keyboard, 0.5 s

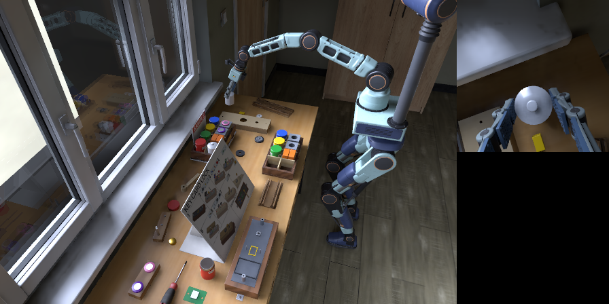R -28 1093 1771, -32 94 15, 42 -1 91, 54. Base. Camera 1214, -2 66 75, 100 3 0

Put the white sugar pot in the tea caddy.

> d95 r55 w36 e19 x4
